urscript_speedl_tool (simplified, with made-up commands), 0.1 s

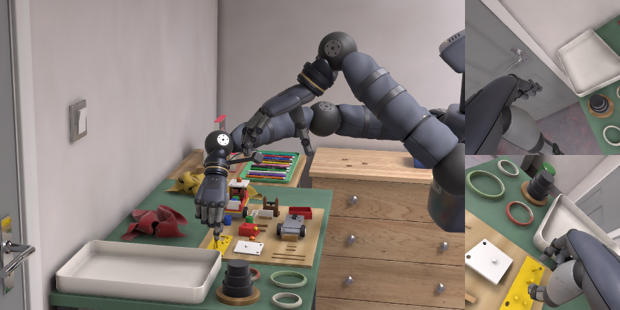R -25 640 1807, 1 100 0, -14 0 -99, 24, tips 15 19 125, 15 74 126, 6 43 74, -10 40 66, -22 39 59. L 95 350 1471, 0 100 0, 100 0 -6, 96, tips 15 12 123, 21 -106 124, 4 -106 125, -13 -107 122, -28 -104 102. Camera 1550, 0 24 97, 100 -2 0

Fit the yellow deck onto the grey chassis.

right: speedl(in_tool([0.003, 0.005, 0.009, 0.00, 0.00, 0.00]), a=5)
right: rq_move(189)
right: set_thumb([0.000, 0.000, 0.000])
right: set_index([0.000, 0.000, 0.000])
right: set_middle([0.000, 0.000, 0.000])
right: set_ring([0.000, 0.000, 0.000])
right: set_little([0.000, 0.000, 0.000])
left: speedl(in_tool([0.000, 0.000, 0.000, 0.00, 0.00, 0.00]), a=5)
left: rq_move(0)
left: set_thumb([0.000, 0.000, 0.000])
left: set_index([0.000, 0.000, 0.000])
left: set_middle([0.000, 0.000, 0.000])
left: set_ring([0.000, 0.000, 0.000])
left: set_little([0.000, 0.000, 0.000])
